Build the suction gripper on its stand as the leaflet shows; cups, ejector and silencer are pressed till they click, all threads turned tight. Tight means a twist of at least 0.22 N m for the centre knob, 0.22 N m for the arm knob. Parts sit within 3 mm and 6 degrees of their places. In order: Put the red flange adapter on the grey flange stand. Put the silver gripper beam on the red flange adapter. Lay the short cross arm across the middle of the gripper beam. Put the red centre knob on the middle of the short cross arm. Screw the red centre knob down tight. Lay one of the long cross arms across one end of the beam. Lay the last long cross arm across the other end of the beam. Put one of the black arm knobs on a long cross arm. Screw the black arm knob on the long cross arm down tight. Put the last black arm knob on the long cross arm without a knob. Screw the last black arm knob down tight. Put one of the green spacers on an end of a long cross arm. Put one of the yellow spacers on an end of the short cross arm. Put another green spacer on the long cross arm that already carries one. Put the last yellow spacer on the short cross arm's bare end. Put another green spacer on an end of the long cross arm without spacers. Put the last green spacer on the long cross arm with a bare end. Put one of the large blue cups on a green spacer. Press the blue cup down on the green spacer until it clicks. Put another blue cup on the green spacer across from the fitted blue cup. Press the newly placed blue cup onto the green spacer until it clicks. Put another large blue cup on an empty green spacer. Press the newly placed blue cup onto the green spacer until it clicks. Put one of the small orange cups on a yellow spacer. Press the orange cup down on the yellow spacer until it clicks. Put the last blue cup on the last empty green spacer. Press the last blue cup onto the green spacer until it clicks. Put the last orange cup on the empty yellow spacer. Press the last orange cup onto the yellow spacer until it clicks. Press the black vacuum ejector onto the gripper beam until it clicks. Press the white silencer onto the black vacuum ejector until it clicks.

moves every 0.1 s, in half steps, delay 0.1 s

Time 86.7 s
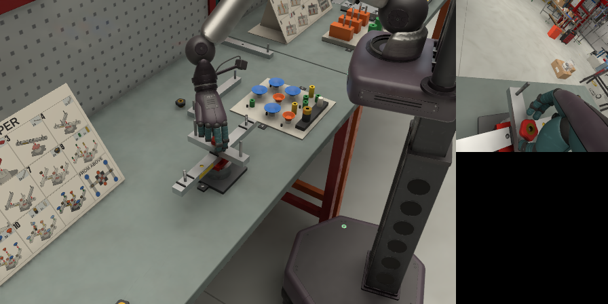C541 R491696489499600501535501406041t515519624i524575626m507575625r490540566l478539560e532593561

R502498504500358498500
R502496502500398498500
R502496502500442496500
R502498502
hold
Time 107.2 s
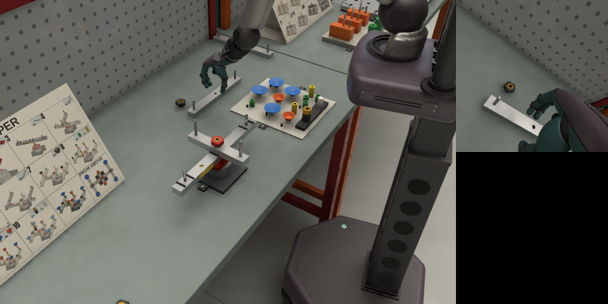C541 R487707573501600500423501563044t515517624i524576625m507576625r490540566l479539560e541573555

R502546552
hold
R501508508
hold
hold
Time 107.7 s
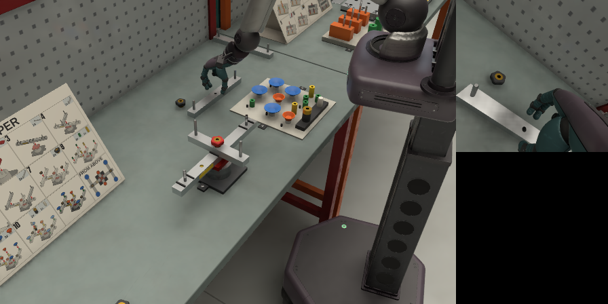C541 R487716584500600499419500559044t515517624i524576625m507576625r490540566l479539560e542582568

hold
R500518500
R500536500t500505500i500495500m500496500
R502536500
R502524500i500495500m500496500
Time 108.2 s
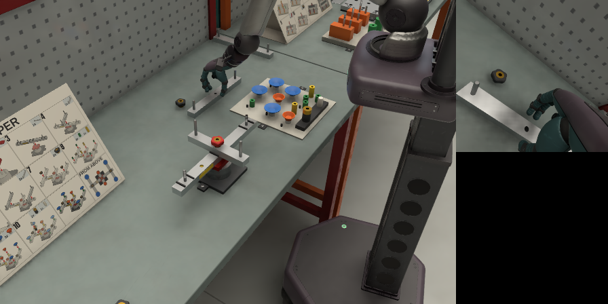C541 R487720584500600500419500559039t515519624i524574625m507574625r490540566l479539560e541584569

Rt500504500i500495500m500496500
Ri500495500m500496500
Rt500503500i500495500m500496500
Rt500503500i500495500m500496500
Ri499500500m500496501
Rt500499500m500496500
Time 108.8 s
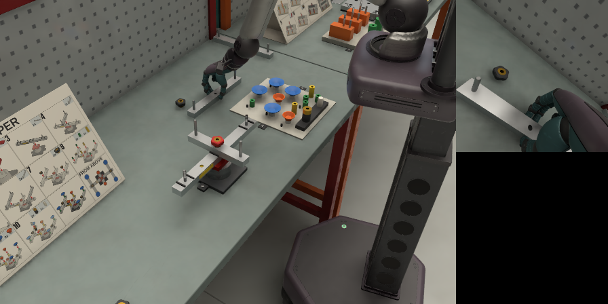C541 R487722584500600500419500559028t515524624i524567626m506568625r490540566l479539560e541587570

Rt501507499i499495499m500498499l500500499
Rt501515496i499490497m499495497r500500497l500500497
Rt502522494i499488497m499491496l501500497
Rr500500497
Ri499488497m500491497r500500497l501501497
hold
Rr500500497
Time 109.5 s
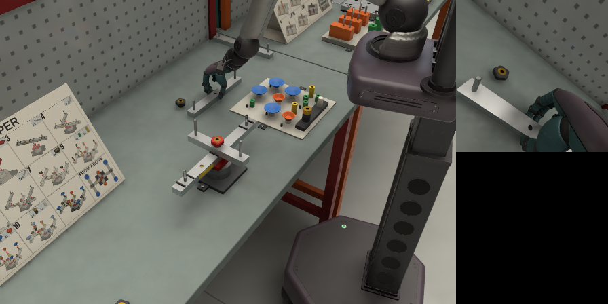C541 R487722584500600500419500559025t515526624i523566626m506566625r490540562l479539556e541587570

Rr500500497l500500498
hold
Rr500501497l500500498
hold
hold
Rr499501499l500501499
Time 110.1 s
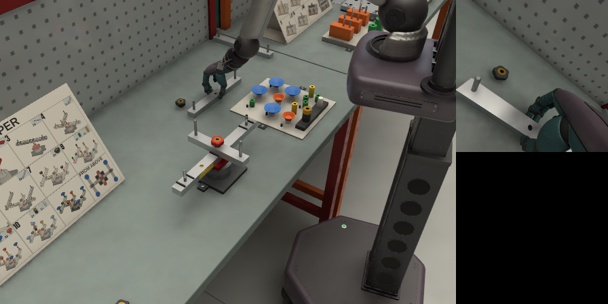C541 R487722584500600500419500559025t515526624i524566626m506566625r490541557l479540552e541587570

R502498498
hold
Rr500502499l500501499
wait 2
R502460496e511466489
R501420492500498500500e522432472
R498382480502492500500e534400451
R497364462500486500500
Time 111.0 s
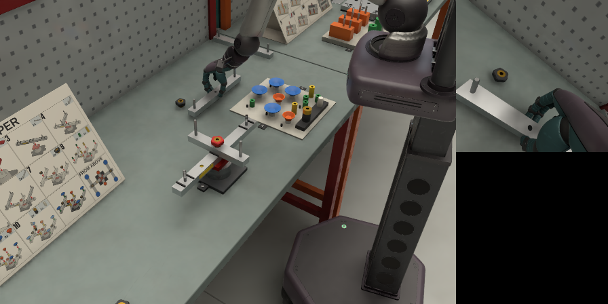C541 R487718583500600500419500559025t515526624i524565626m506566625r490543556l478542551e542583568

R495364439500478500500
R492372421500470500500
R490386401500462500500
R487400389500458500500
R486414376500454500500
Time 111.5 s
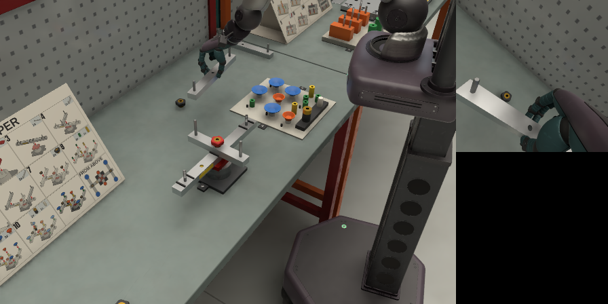C541 R485693572500600500411500546025t515526624i524565626m506566625r490543556l478542551e551562556

R484426370500452500500
R484438366498450500500
R485448364498448500500
R485458362498448500500
R485464362500448500500
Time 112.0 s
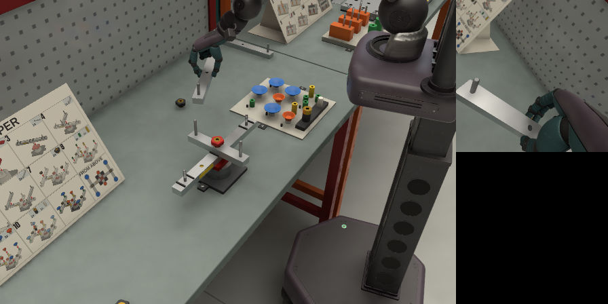C541 R482679546500600500401500515025t515526624i524565626m506566625r490543556l478542551e557553545

R485470362500448500500
R485476362500448500500
R485482362498448500500
R485488362498448500500
R485492362498448500500
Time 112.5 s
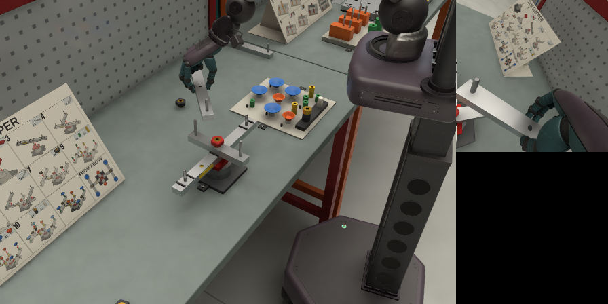C541 R478674519500600500402500480025t515526624i524565626m507566625r490543556l478542551e556552540

R485498364498448500500
R485502364498448500500
R485508362498448500500
R485514362500448502500
R485522362500448502500e439554463
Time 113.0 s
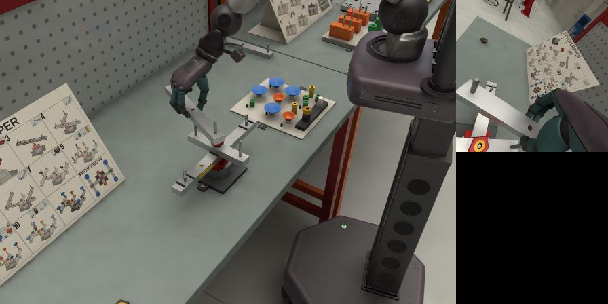C541 R474675492501600500415501447025t515526624i524565626m507566625r490543556l478542551e549557536

R485536364500448502500e433566461
R486548371498452500500e429578458
R490564399498462500500t503521494e432582467
R495572429498474500500
R499556462
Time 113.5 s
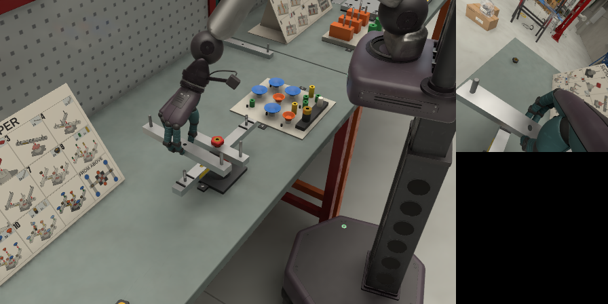C541 R471681468501600500436501423025t515526624i524565626m507566625r490543556l478542551e536570528

R501532484
hold
R502500500500498502500
hold
hold
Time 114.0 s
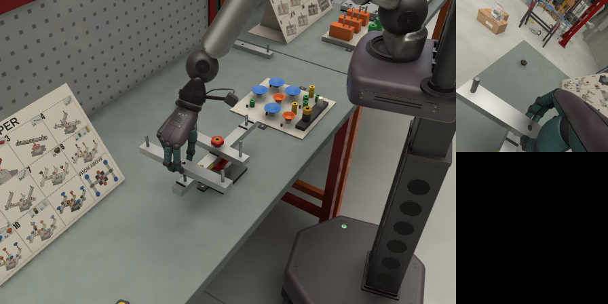C541 R470690461501600500443500418025t515526624i524565626m507566625r490543556l478542551e531577527

R502500500498500500500
R502504500
R502508500498502498500
R502510502
hold
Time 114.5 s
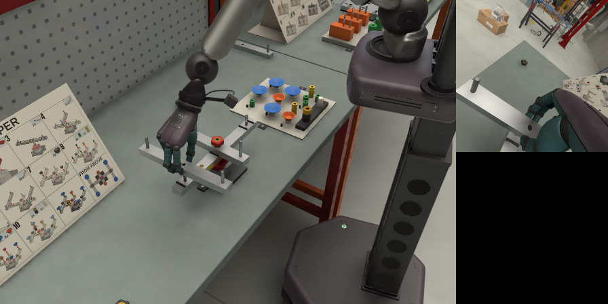C541 R470691461501600499443500418025t515526624i524565626m507566625r490543556l478542551e530578528

hold
hold
R504496500
hold
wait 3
R504494502
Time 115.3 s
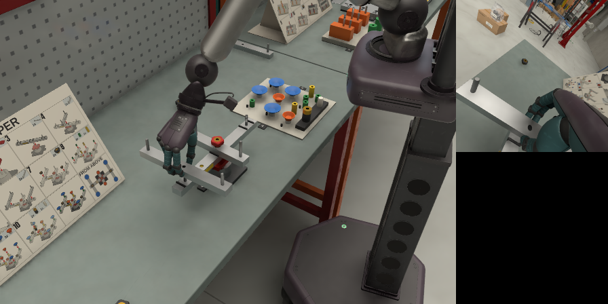C541 R470693461502600499442500418025t515526624i524565626m507566625r490543556l478542551e530579527

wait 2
R504512502
R504530502498500500500
R504540502
R502540502
R502526502
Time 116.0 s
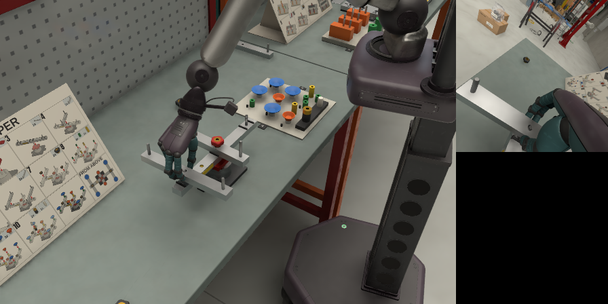C541 R470698461502600498443500418025t515526624i524566626m507566625r490543556l478542551e528582528

hold
hold
Rt503520494i498487496
hold
hold
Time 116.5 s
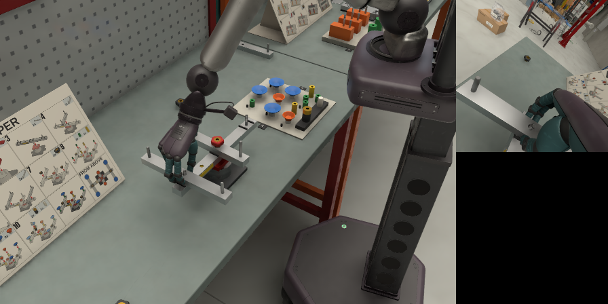C541 R470700461502600498442500418024t515526624i524566626m507566625r490543556l478542551e527585529

R502500502
R500492500
R500488500500502502500
R500490498
R502494498
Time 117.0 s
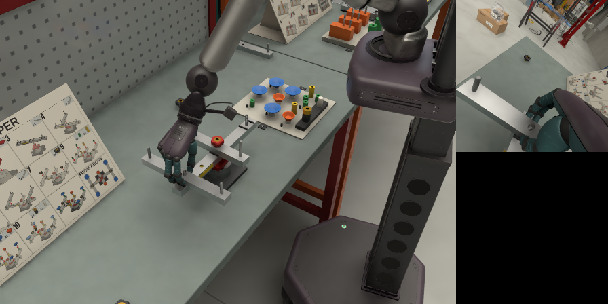C541 R470700461502600498442500418025t516526624i523566626m506566625r490543556l478542551e527585529

R502498498
R504500500
R504502502
hold
hold
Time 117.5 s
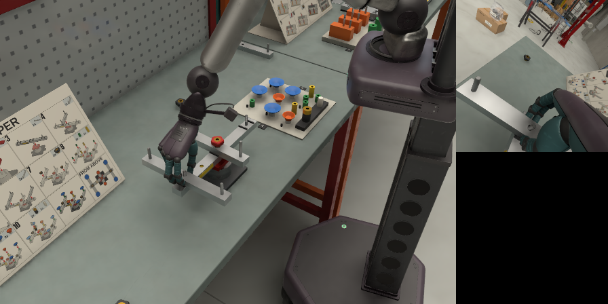C541 R470701461501600498442499419025t516526624i523565626m506566625r490543556l478542551e527585528

hold
hold
R504494504500498500500
R506490504500496500500
R506490506
hold
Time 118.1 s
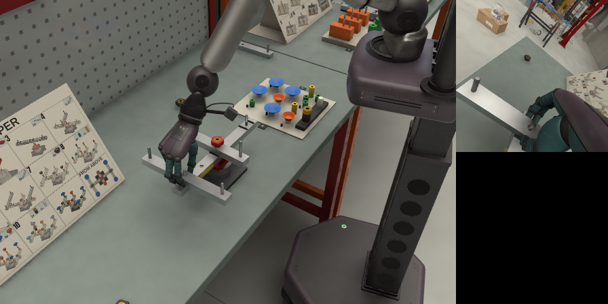C541 R470700461501600498443499418025t516526624i523566626m506566625r490543556l478542551e527585529

R506496504
hold
R504500502
R504500500
hold
hold
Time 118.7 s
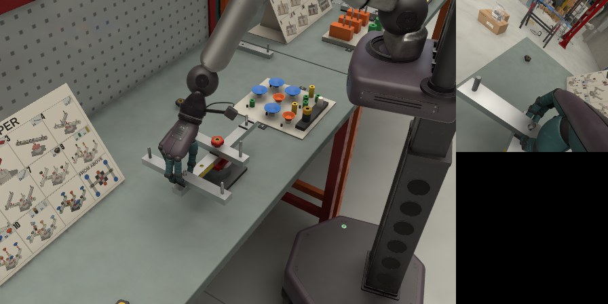C541 R470700461501600498443499418024t516526624i523566626m506566625r490543556l478542551e527585530

hold
R502494500500498500500
R502490502t501520494m500491496
R504490502500496500500
R504492502500498500500
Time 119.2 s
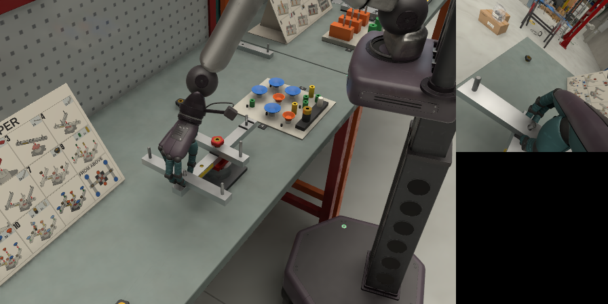C541 R470700461502600498444499417024t516526624i523566626m507566625r490543556l478542551e527585530

R504496500
R504500502
hold
R504500502
hold
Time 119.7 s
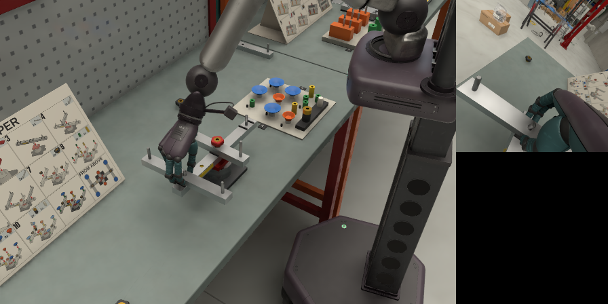C541 R470700461502600498444499417024t516526624i523566626m507566625r490543556l478542551e527585530

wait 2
R504500502t500510497i499493498m500495498
Rt500499500i500499500m500499500
Rt500498500i500502500m500502500
Rt500496500i500504500m500504500
Rt500492500i500510500m500508500r500499502l500499501
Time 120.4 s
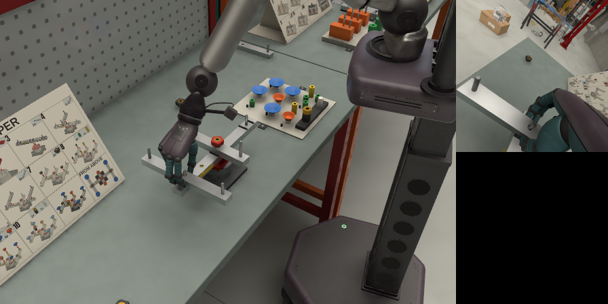C541 R470701461501600498444499417027t516525624i524567626m507567625r490543556l478542551e527586530

Rt500494500i500509499m499508500r500497503l501497503
R502498500i500505499m499505500r500498506l501498505
Rr500499504
Ri500499500l500500502
Rt499500500r500501504l500501503
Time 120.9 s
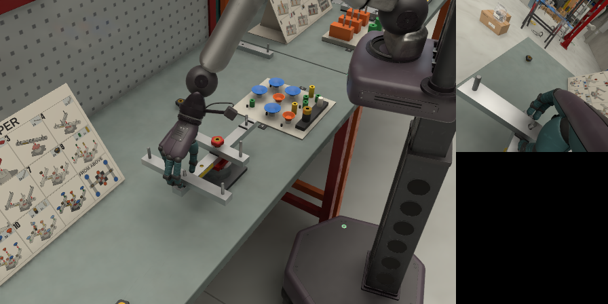C541 R470701461502600498444499417043t516518624i524576625m506576625r490540561l479539555e526586530

hold
Rr500500502
Rr500500502l500500501
Rr500499501
hold
R502478502r500499501l501499501
R501442508498502498500
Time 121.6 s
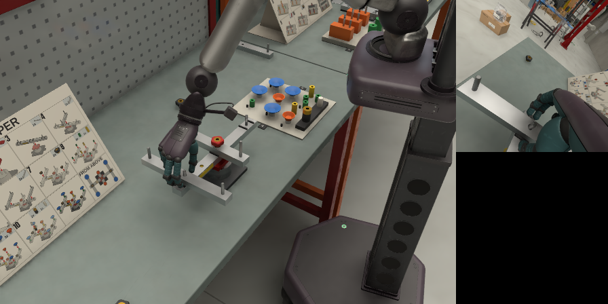C541 R470701461502600498444499417043t515518624i524576625m506576625r490540566l478540558e526586530

R496412532497510492500
R487398569495524484500
R479406611494540475500t500499500i500501500m500501500
R475426640496552472500
R478448659498558470500
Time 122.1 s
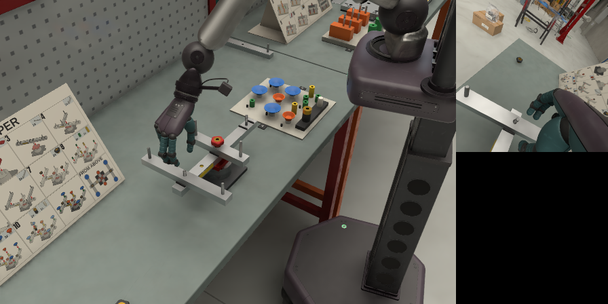C541 R469688467506600496438501421043t515518624i524576625m506576625r490540566l479539559e533575533

R481464667500562470500
R485478671504564472500
R488486676508566473500
R492494676512566475500
R498500676514566475500e507486485
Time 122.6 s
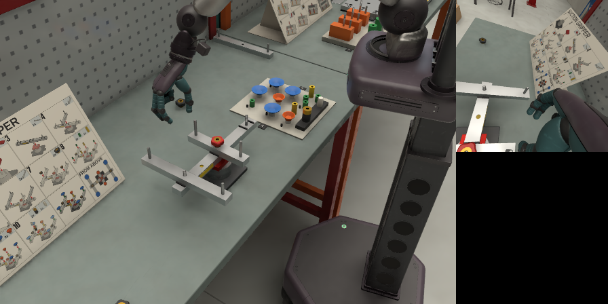C541 R465680501524596489412517455044t515517624i524576625m506577625r490540566l479539559e540567538

R502504675516566477500e502494480
R506506675518566479500
R510510673522566482500
R514514674523566482500
R521518672523566482500
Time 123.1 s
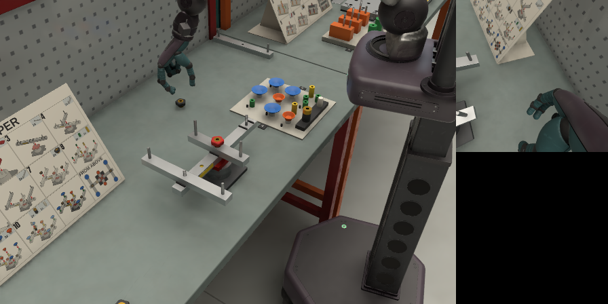C541 R465680532533593485406533496044t515517624i524576625m506577625r490540566l479539559e540566536

R525520672525566484500
R529522671527566486500
R533524671529564488500
R537526667529566488500
R539526668529566490500
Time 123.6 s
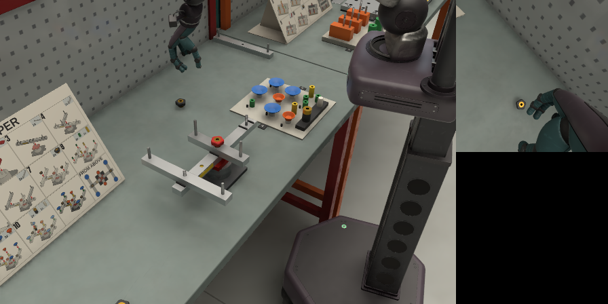C541 R470685569537592484421540547044t515517624i524576625m506577625r490540566l479539559e535571534

R543530666531566492500
R549532664531566494500
R553534663530566496500
R558534661530566498500
R562536659530566502500
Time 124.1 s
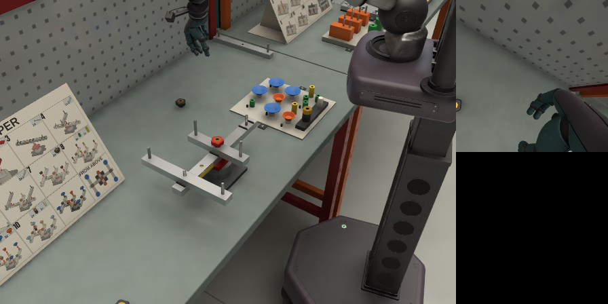C541 R477690598535592485450532580044t515517624i524576625m506577625r490540566l479539559e528585536

R566538656530568504500
R570540654530568506500
R574542650527568508500
R579546649527568512500
R583548645525568514500
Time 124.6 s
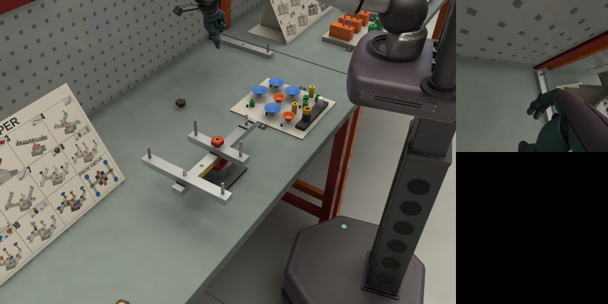C541 R490699633527596489496512599044t515517624i524576625m506577625r490540566l479539559e524603546

R587552641523568518500
R592554638522568522500
R590558625520564526500
R584562605518554527500
R566554575512540523500
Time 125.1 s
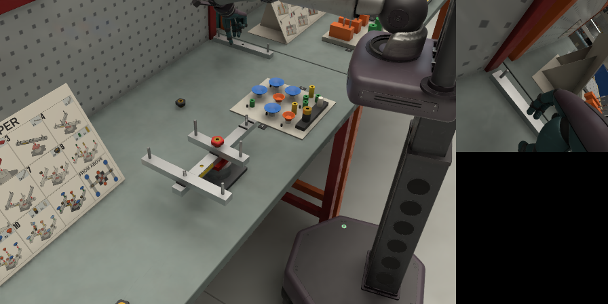C541 R505709661511599495541500591044t515517624i524576625m506577625r490540566l479539559e529621565

R541536543
R519516520503512508500
R508504505
hold
hold
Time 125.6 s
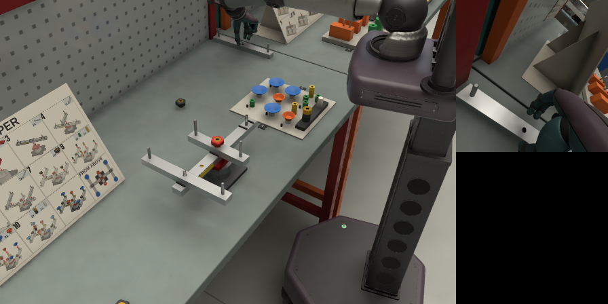C541 R513716671500600499557500583044t515517624i524576625m506577625r490540566l479539559e534628573

hold
hold
hold
R500498496
hold
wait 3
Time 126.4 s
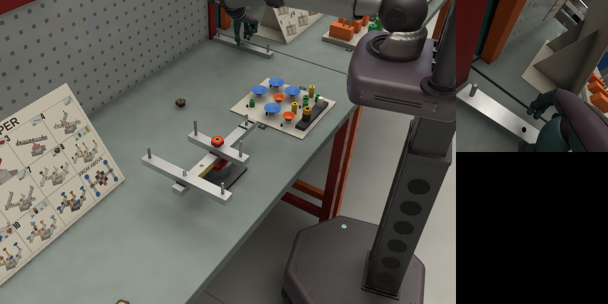C541 R513716671500600500557500582044t515517624i524576625m506577625r490540566l479539559e534628573

R502518498
R500536498t500505500i500496500m500495500
R502538498
Ri500496500
Rt500504500i500496500m500495500
Ri500496500m500495500
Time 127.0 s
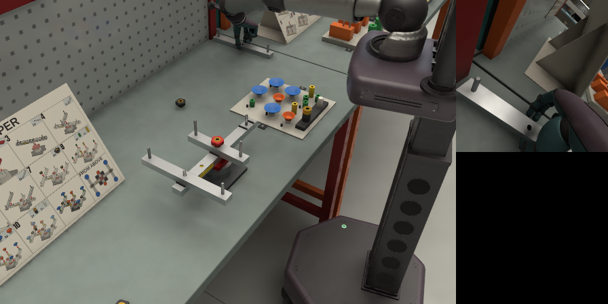C541 R513721671500600499557500582036t515521624i524573625m506572625r490540566l479539559e535632574

Rt500503500i500496500
Rt500504500i500496500m500495500
Ri500496500m500500501
Rt500499500i500496500m500501500
Rt501507498i500497499m500496498r500500499
Rt501515496i499494498m500492497r500500497l500500498
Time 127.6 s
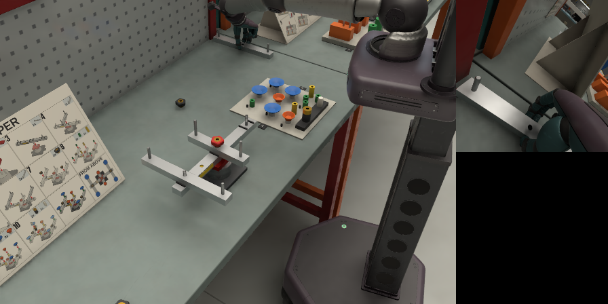C541 R513722671500600500557500582028t515524624i524567626m506568626r490540566l479539559e535632574

Rt502522494i499491497m499489496
Rr500500497l501500497
Ri499490497r500500497
Rr500500497l501501497
Rr500500497
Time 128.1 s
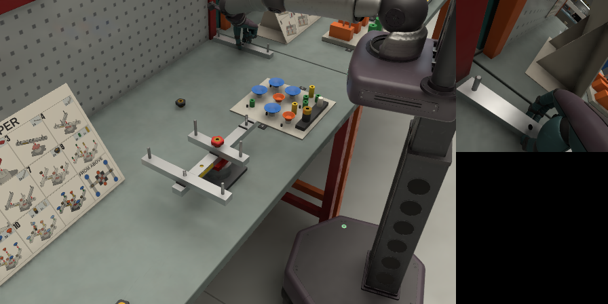C541 R513722671500600500557500582025t515527624i524567625m506567625r490540563l479539556e535632574

Rr500500497l500500498
Rr500500497l500500498
hold
R500494496502498500500
R501472488504494502500r500501499l500501499e478472474
R502448474506486504500e460438445
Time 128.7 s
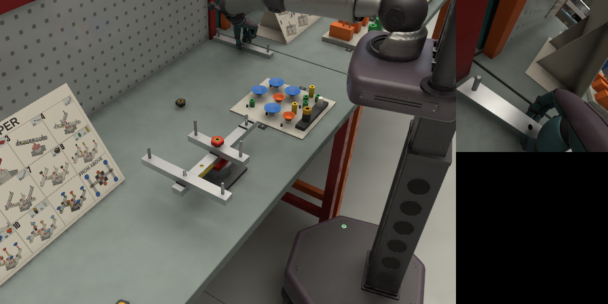C541 R513722670500600500556500583025t515527624i524566625m506567625r491540558l479540553e535632574

R502434450507472509500
R502430426509458511500r499501499l500501499
R504436404511446509500
R503440382513434509500
R505442362515422507500r500502499
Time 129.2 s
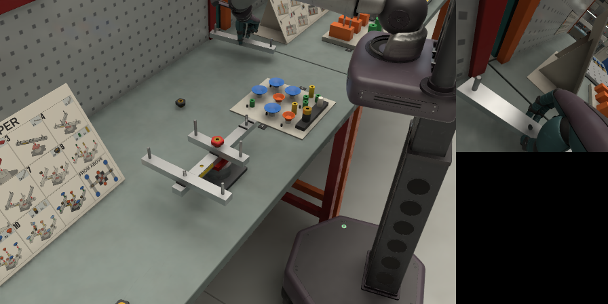C541 R513711659494600505535498594025t515527624i524566625m506567625r490541557l478541551e527614560

R506444346516414505500
R505446338518410501500
R501448336518408501500
R497450335518406499500e555390486
R497452337516406497500e550410482
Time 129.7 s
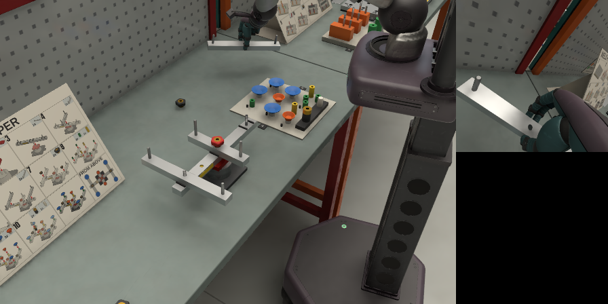C541 R513700630487599511478487597025t515527624i524566625m506566625r490543556l478541551e533583550

R497454337514408497500
R499456339514408495500
R501458340515408493500
R500460342513408491500
R500464344513408489500
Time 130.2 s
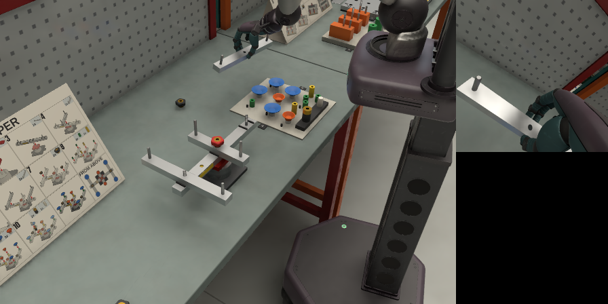C541 R512692599484598513425480563025t515527624i524566625m506566625r490543556l478541551e541567544

R500466346511408489500e535454459
R502468346511408487500e538454455
R502470346509408485500
R502472346507408485500
R500474348505408482500
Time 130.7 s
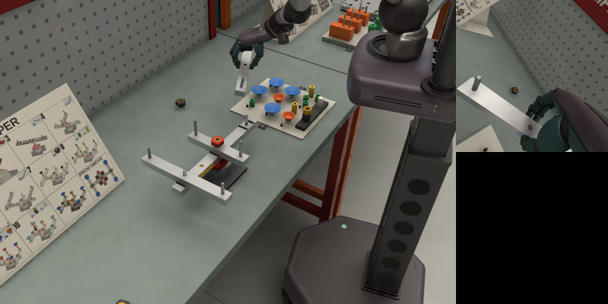C541 R511686567485598511401485505025t515527624i524566625m506566625r490543556l478541551e548557536

R500478350505408482500
R500482350503408482500
R500488352501408482500e521482468
R497498353498410480500e501500466
R497512363496414480500
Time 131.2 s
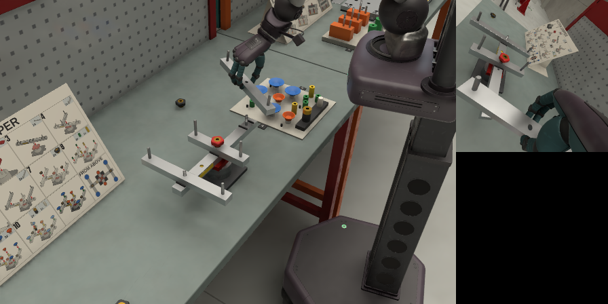C541 R511682536491599506416496445025t515527624i524566625m506566625r490543556l478541551e556550529

R496534393493434481500
R497550430493454485500
R499544464
R499528486
hold
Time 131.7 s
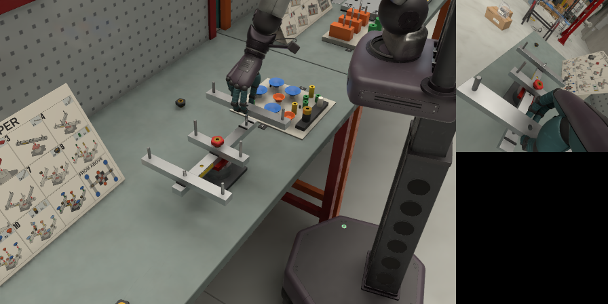C541 R511689518500600501442501418025t515527624i524566625m506566625r490543556l478541551e549555525

hold
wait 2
Rt501520494i498490497m500491497
hold
R504496504
hold
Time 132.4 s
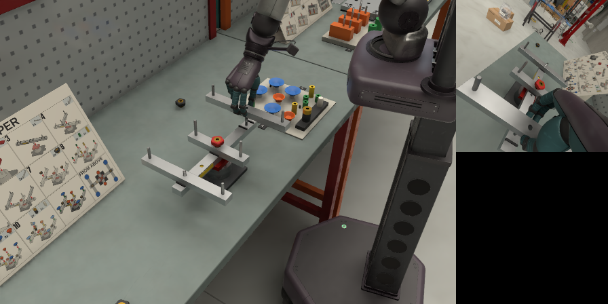C541 R510690518501600500443500418025t515527624i523566625m506567625r490543556l478541551e548557525

hold
hold
hold
R502502502500498500500
R504508500
R504512500502498502500
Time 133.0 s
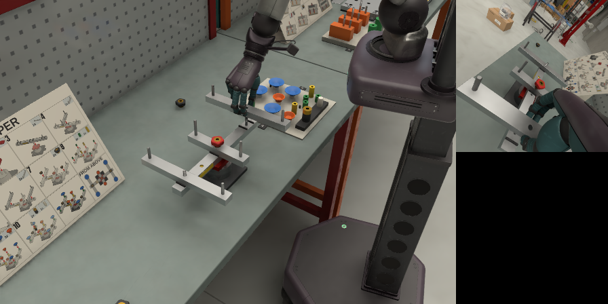C541 R511691519501600500443500418025t514527624i523566625m506567625r490543556l478541551e548557525

R504512500
R504508500
hold
R504500500500500500500
hold
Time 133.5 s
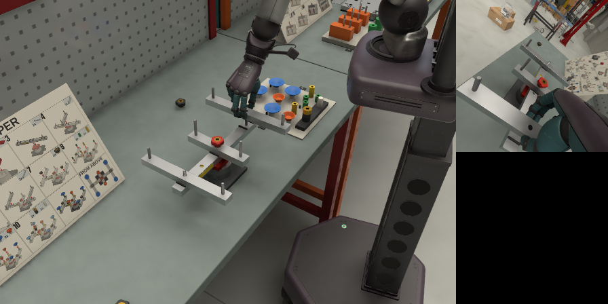C541 R511693518500600501444501417025t514527624i523566625m506567625r490543556l478541551e546558525

hold
hold
R502512502
R502528502
R502540502
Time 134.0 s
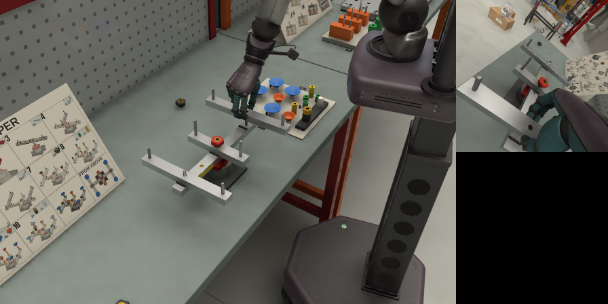C541 R511694518500600501444501417025t514527624i523566625m506567625r490543556l478541551e545559525

R502540500
R502528500
hold
hold
hold
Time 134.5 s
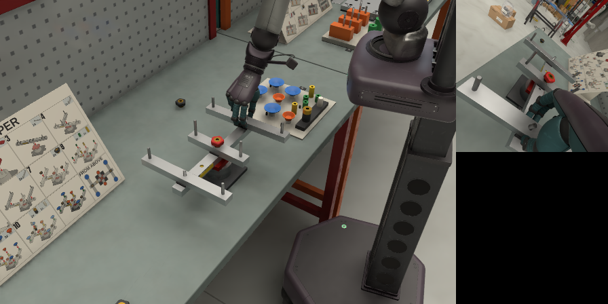C541 R511701518500600501444501417025t514527624i523566625m506567625r490543556l478541551e540564527

hold
R502494500500502502500
R502492498
R500492498
R500494498500502500500
